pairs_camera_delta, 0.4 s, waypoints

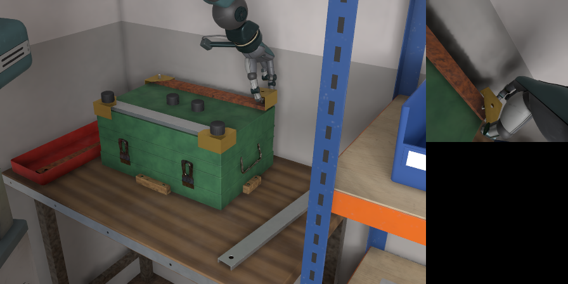R 127 -123 1154, 19 94 30, 56 -35 75, 37, tips 15 11 124, 15 82 126, 6 44 66. Base. Camera 634, -1 -89 -46

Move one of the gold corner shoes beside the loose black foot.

position x=-36 y=-12 z=-32 rotation rx=+0.0 ry=-0.2 rz=-0.1 grip=-15 thumb thumb_x=+0 thumb_y=+5 thumb_z=+0 index index_x=+0 index_y=-6 index_z=+0 middle middle_x=+0 middle_y=+0 middle_z=+0 | base forward=+0 left=+0 turn_left=+0.0
